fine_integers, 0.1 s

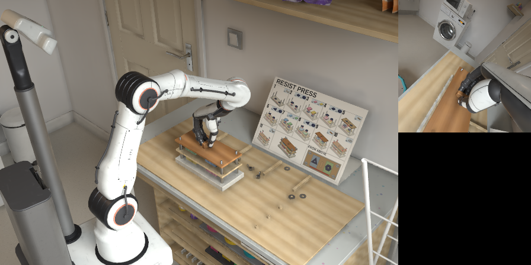R 539 187 147, -1 0 -100, -13 99 0, 10, tips 21 52 177, 34 83 178, 9 83 177, -15 61 79, -31 60 72. Base. Camera -289 -1033 1185, 45 69 -56, 82 -58 -5
53932,18678,14651,2073,-31211,14,981,2113,5173,17664,3374,8268,17762,879,8299,17723,-1462,6058,7912,-3123,5971,7178,0,0,0

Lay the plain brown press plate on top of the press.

53886,18639,14612,2069,-31189,37,1136,2120,5163,17630,3477,8422,17763,875,8453,17721,-1420,6035,7947,-3054,5963,7175,-2,1,1
